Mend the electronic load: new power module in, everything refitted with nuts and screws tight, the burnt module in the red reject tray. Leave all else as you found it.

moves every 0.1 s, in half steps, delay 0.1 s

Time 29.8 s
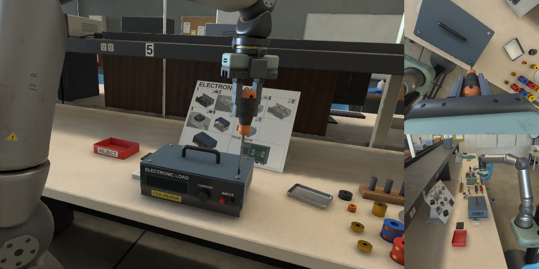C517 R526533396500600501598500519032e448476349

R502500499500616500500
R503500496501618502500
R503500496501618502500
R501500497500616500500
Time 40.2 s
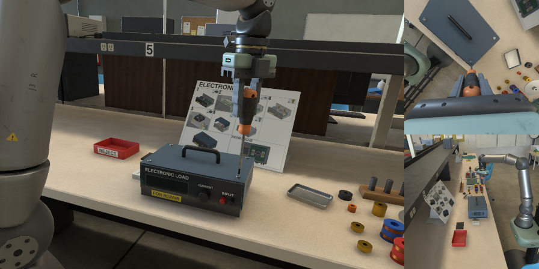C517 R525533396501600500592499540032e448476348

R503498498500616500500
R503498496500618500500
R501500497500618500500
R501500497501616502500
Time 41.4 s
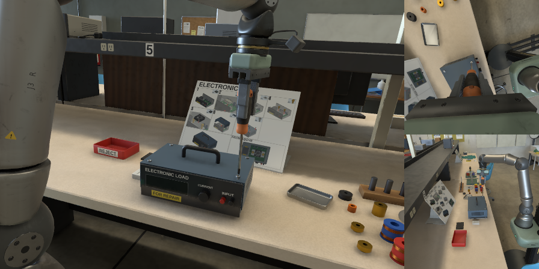C517 R526533394500600500437500422032e447476350

R496500500500618500500
R497500502500618500500
R498500501500608500500
R498508501500566500500
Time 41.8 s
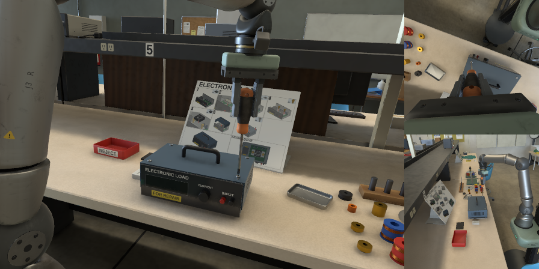C517 R525533394500600500400500500032e446476350

R500514500500516500500
R502510499500454500500
R502504499500406500500
R503502498500388500500
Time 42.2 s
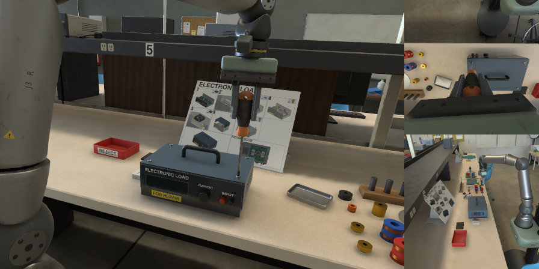C517 R525535394500600500401500514032e446476350

R504502500500384500500
R503502501500382500500
R503502501499382498500
R504502503499382498500
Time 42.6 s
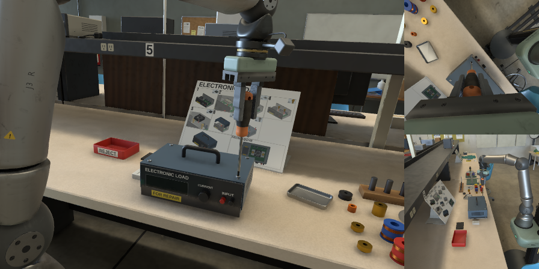C517 R526535394500600501425500434031e447476349

R504502503500382500500
R504502503500382500500
R502502503499382498500
R502502503499384498500
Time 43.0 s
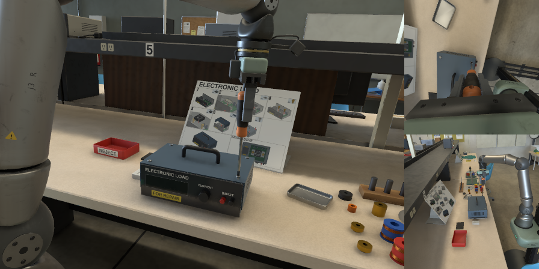C517 R526535395500600501504501400031e448476349

R502502503499384498500
R499502503499384498500
R499502503499382498500
R499502503500382500500
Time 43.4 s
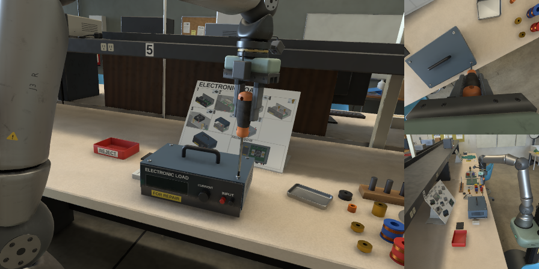C517 R526535395500600500580500440031e448476349

R499502503500384500500
R497502502501384497500
R497502502501384497500
R498502501500384500500
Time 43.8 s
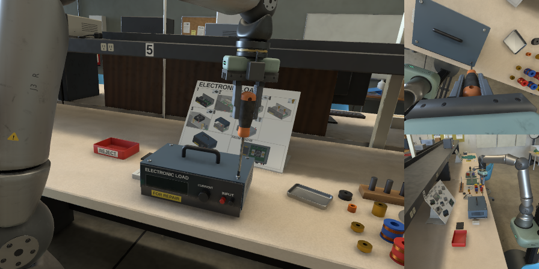C517 R525535396500600500597500525031e448476349

R498502501500384500500
R497502499502382499500
R496502497502382499500
R499502498502384499500
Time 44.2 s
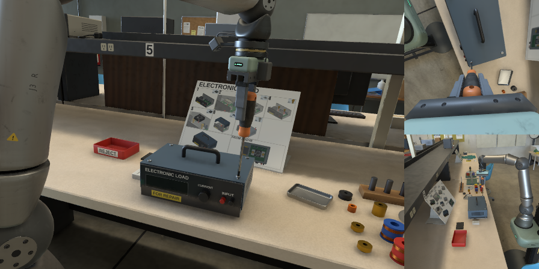C517 R525535396500600500542500591031e448476348

R499502498500392500500
R500502500500432500500
R500502500502476499500
hold
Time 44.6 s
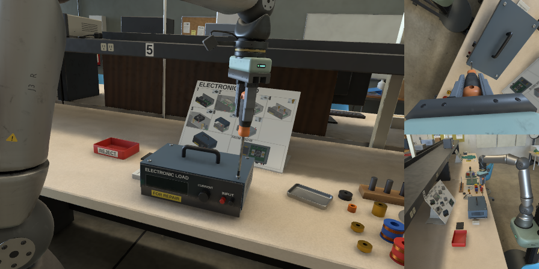C517 R525535395500600500471500596031e448476347

hold
R501488502
R501476502500504500500
R500476504500524500500
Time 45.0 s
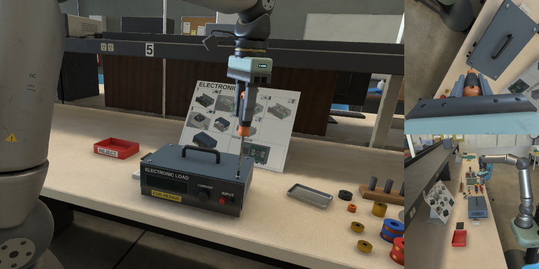C517 R525534395500600500469500595032e448475347

R502488508500548500500
R506494515500576500500
R506496519500598500500
R507496521500606500500
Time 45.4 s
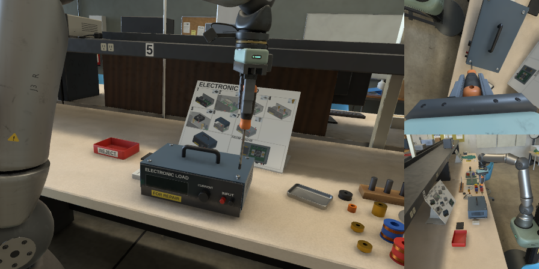C517 R525531397500600500504500600032e449476348

R507496521500606500500
R508494523501606502500
R507496521501608502500
R507496521500608500500
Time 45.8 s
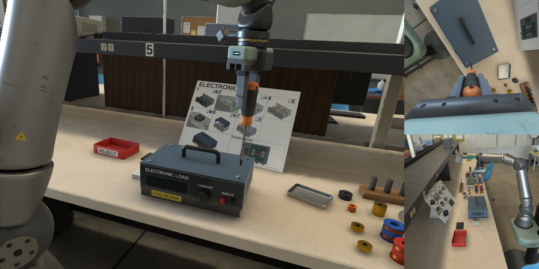C517 R527530402500600500575500567032e451477352

R507496521500608500500
R507496521500608500500
R507496521500608500500
R505496522500606500500
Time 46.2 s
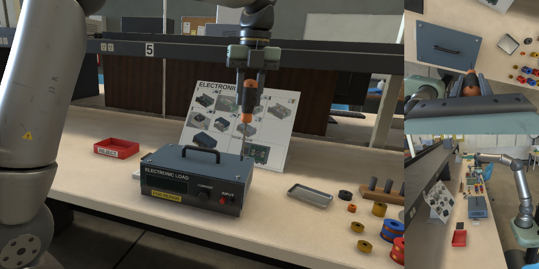C517 R529529406500600500600500490032e453478356

R507496521501606502500
R509496520501608502500
R507498521500608500500
R507500521500608500500
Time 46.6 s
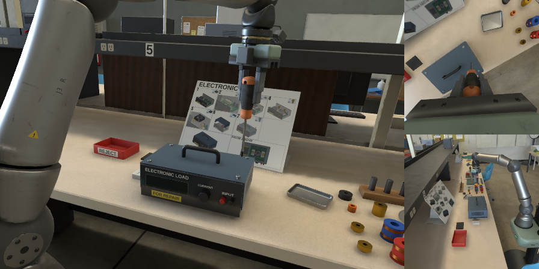C517 R530528411500600500561501421032e455480361

R507500521500608500500
R507498521500608500500
R507500521500606500500
R507500521502606499500
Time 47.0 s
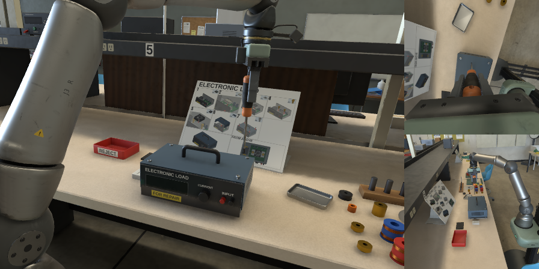C517 R532528416500600500484500401032e457483367

R507500521502608499500
R507498521500608500500
R507500521501608502500
R509500520501608502500
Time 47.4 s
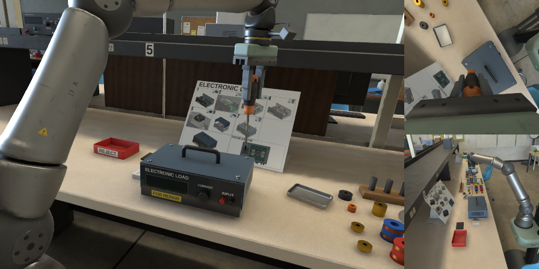C517 R533528421500600500417500444032e458485373

R507500521500606500500
R507502521500600500500e502520536
R505500518500592500500
R505498513500570500500
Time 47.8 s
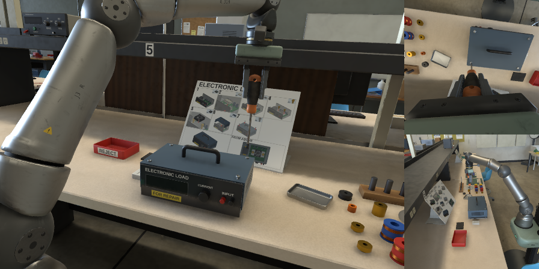C517 R535528425500600500402500521032e459489380

R505500509500544500500
R502500503500522500500
hold
hold
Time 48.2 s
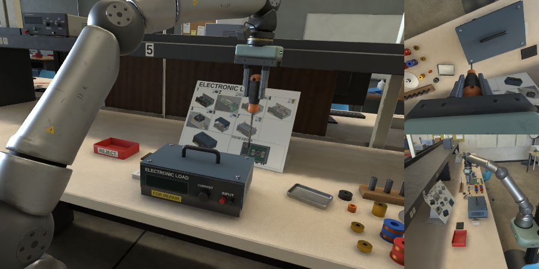C517 R536528427500600500417500555032e460492384

hold
R500514500
R497528499
R498530501
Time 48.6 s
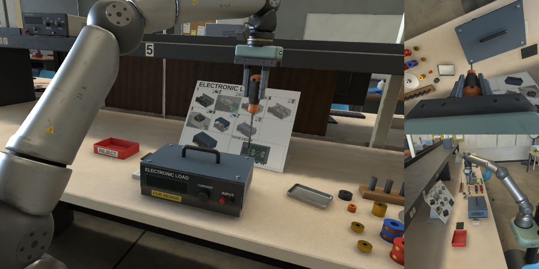C517 R536529427500600500417500555031e459492384

R500524500
R500522500
R500520500500492500500
R502512499500452500500
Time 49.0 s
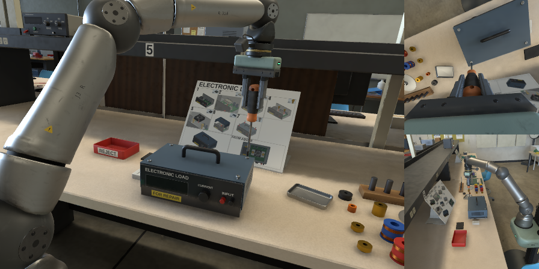C517 R536535427500600500417500555031e458491384

R502508499500408500500
R503506498500388500500
R502506499500382500500
R504506500498382501500
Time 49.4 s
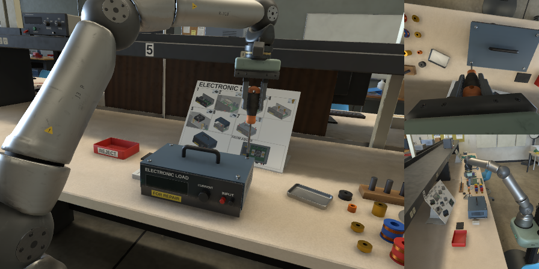C517 R536536427501600500400501501031e459490381

R504504500498382501500
R504504500498382501500
R503504501500382500500
R504506503500382500500
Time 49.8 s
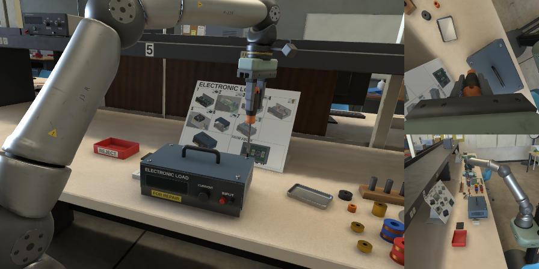C517 R537536427500600501436501423031e462489377

R504506503498384501500
R502506503499384498500
R502506503499382498500
R502506503500382500500
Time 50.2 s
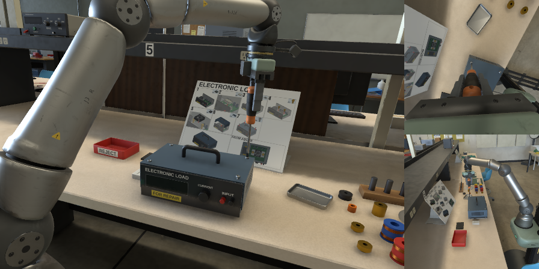C517 R537536428500600501519500402031e464488375

R502506503500382500500
R499506503499382498500
R499506503499382498500
R499506503500382500500
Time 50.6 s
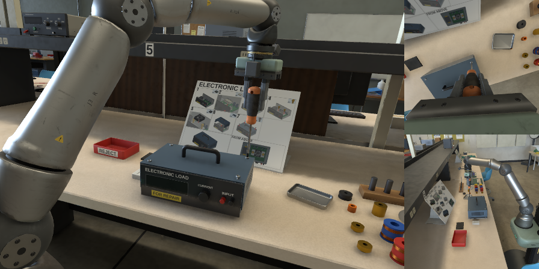C517 R537536428500600500588500453031e467488372

R499506503500382500500
R499506503500382500500
R498506501500384500500
R497506499502382499500
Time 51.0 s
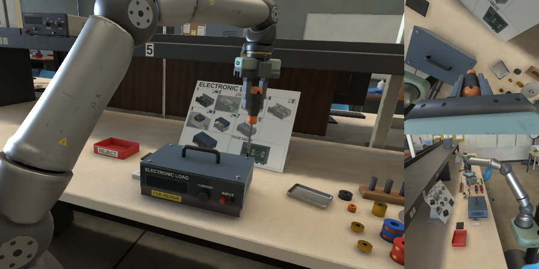C517 R536536429500600500592500539031e469488370

R497506499502382499500
R500506500500382500500
R500506500500390500500
R500506500500432500500
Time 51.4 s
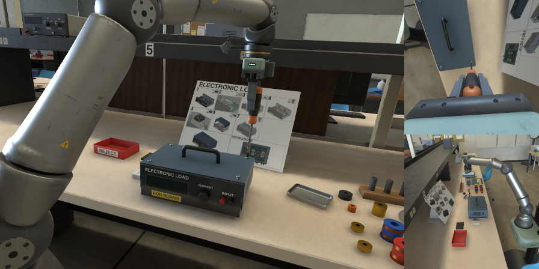C517 R536536428500600500527500596031e470488367

hold
R501506502501496502500
hold
hold
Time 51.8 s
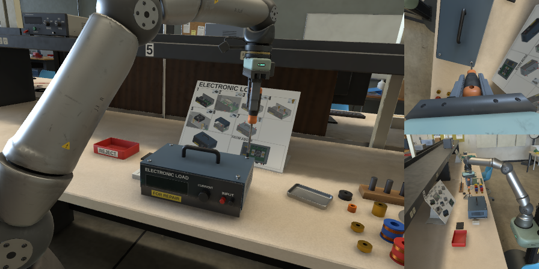C517 R535536428500600500497500600031e471488366

R500496500
R501490502502508499500
R501490502502550499500
R501494502501594502500
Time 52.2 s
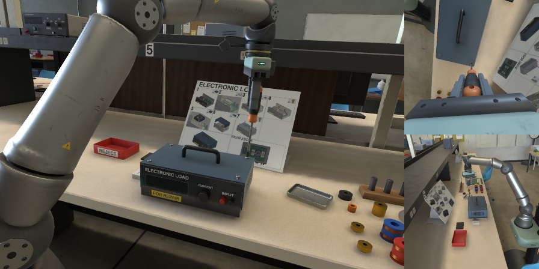C517 R536534428501600500505500600031e471488366

R502498503501612502500
R503500501500616500500
R503500501498616501500
R504500500498616501500
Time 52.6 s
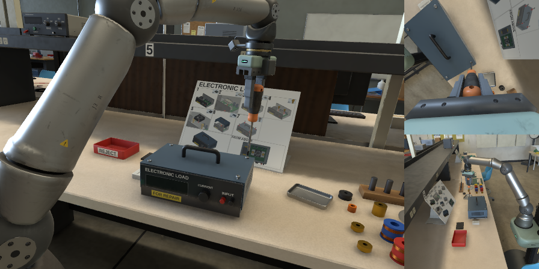C517 R536534429500600501578499562031e469488368

R504500500500616500500
R502498499500616500500
R501500497500616500500
R503500498500616500500
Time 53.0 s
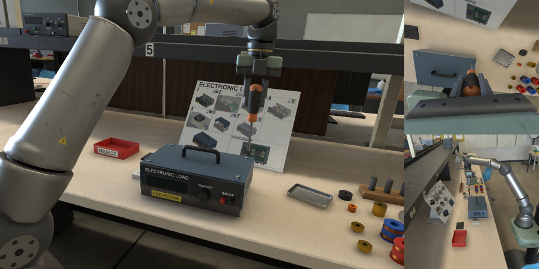C517 R537534428500600500598500479031e468488371

R503498496500616500500
R501500497500616500500
R500500496500618500500
R498500497500618500500
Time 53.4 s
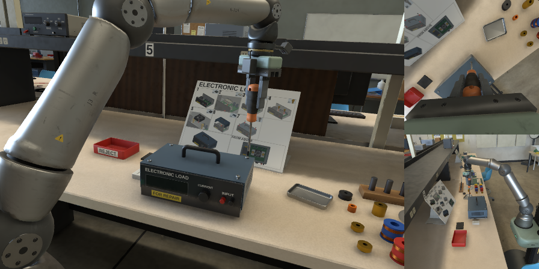C517 R537534428500600500546500411031e466489373

R498500497500616500500
R499500498500616500500e484502516
R499500498500616500500
R497500499500616500500
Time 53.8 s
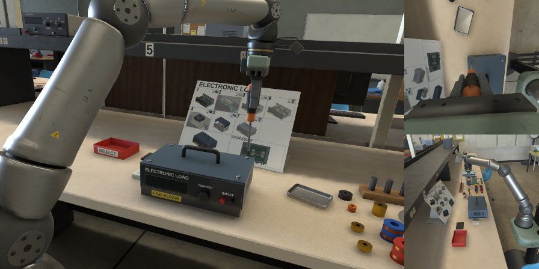C517 R537534427500600500460500409031e463489376

R496500497502616499500
R496500500502618499500
R496498500500618500500
R498502501501608502500
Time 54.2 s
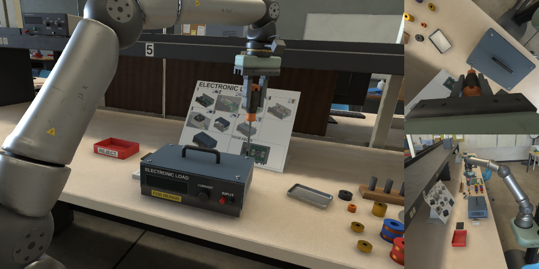C517 R536534427500600500403500474031e460489379

R498508501500568500500
R500514500500516500500
R502510499500454500500
R502506499500406500500
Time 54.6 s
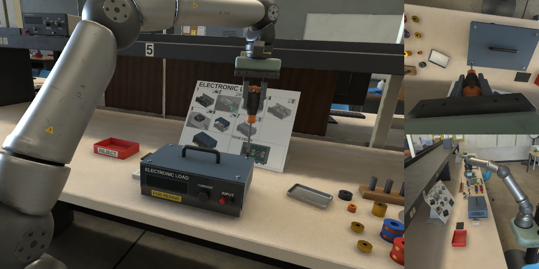C517 R536535427500600501400500508031e459490381

R503506501498386501500
R504506500500382500500
R504506500500380500500
R503506501500380500500
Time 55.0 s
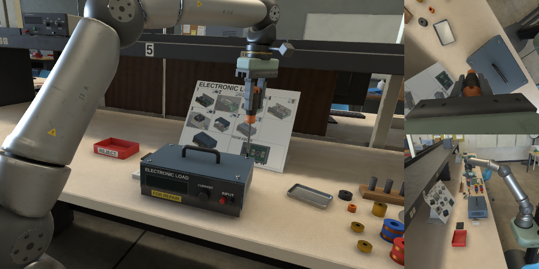C517 R536536427500600501428501431031e461489378

R504506503497382499500
R504506503497382499500
R504506503500382500500
R502506503500382500500
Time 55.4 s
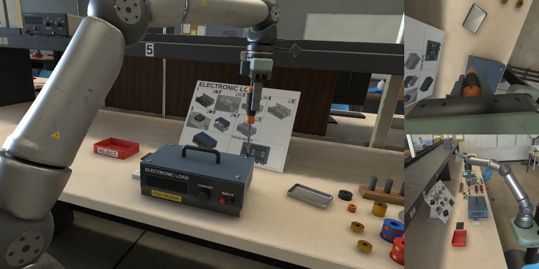C517 R537535427500600501508500400031e464488375

R500506504499382498500
R500506504499380498500
R502506503500380500500
R502506503500382500500
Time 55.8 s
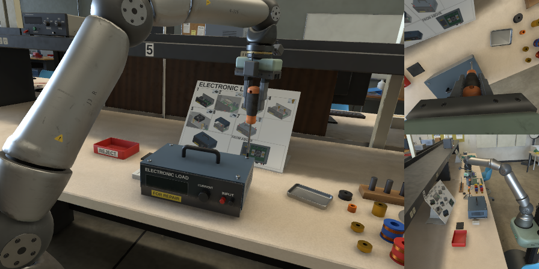C517 R537535428500600500583500444031e466488373

R499504503500382500500
R497504504501382497500
R497506502502380499500
R498506501502380499500
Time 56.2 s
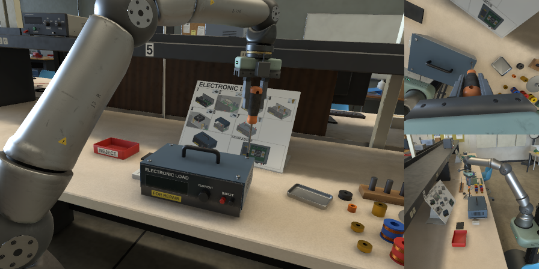C517 R536535428500600500596500528031e468488370

R498506501500382500500
R498506501500382500500
R499506498500380500500
R499504498501390502500
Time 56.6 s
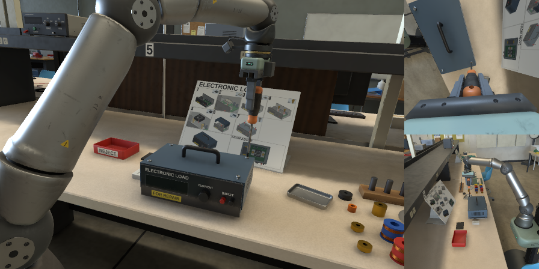C517 R536535428500600500538500592031e470487367

R500504500500432500500
R500506500500474500500
hold
hold
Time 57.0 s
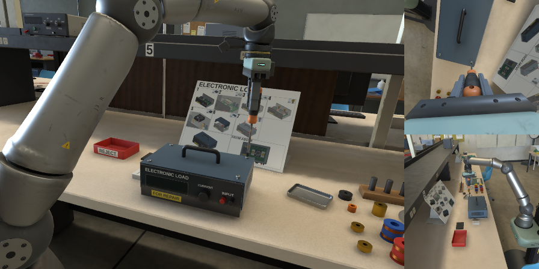C517 R535535428501600500497500600031e471487366

R501496502
R501490502500508500500
R501490502502548499500
R501494502503592501500
